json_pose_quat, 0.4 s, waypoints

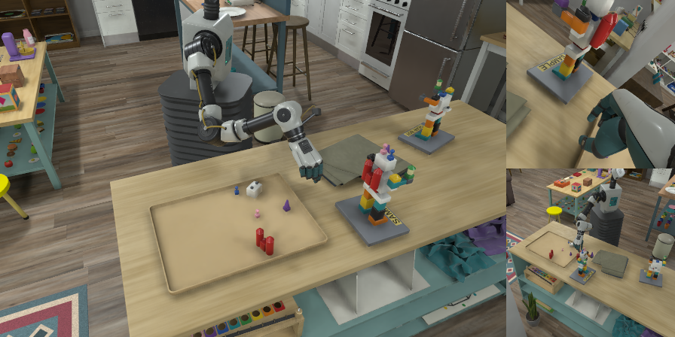R 532 -538 105, 9 9 -99, 70 -72 0, 15, tips 15 26 125, 15 68 125, 7 43 74, -9 40 66, -21 39 59. Base. Camera 569 -1444 833, -20 76 -62, 97 25 -1
{"arm": {"position": [0.532, -0.538, 0.105], "rotation": [0.024, -0.925, -0.375, -0.056], "gripper": 0.015, "thumb": [0.015, 0.026, 0.125], "index": [0.015, 0.068, 0.125], "middle": [0.007, 0.043, 0.074], "ring": [-0.009, 0.040, 0.066], "little": [-0.021, 0.039, 0.059]}, "base": [0.000, 0.000, 0.000]}

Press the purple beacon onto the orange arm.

{"arm": {"position": [0.532, -0.538, 0.106], "rotation": [0.023, -0.925, -0.376, -0.055], "gripper": 0.014, "index": [0.015, 0.067, 0.125], "middle": [0.006, 0.044, 0.074]}, "base": [-0.024, -0.003, -0.067]}
